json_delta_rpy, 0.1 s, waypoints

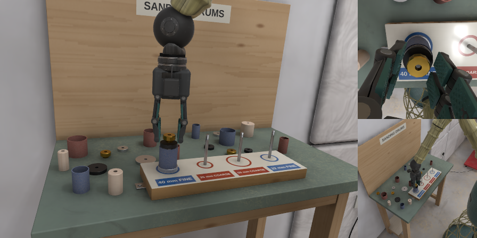R 631 -143 985, 0 0 -100, -67 -74 0, 40. Camera 198 245 1180, 69 -67 -27, -68 -73 5

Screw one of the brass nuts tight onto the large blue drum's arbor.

{"arm": {"position": {"x": 0.4, "y": -1.1, "z": -0.5}, "rotation": {"roll": 0.0, "pitch": 0.0, "yaw": 27.0}}}
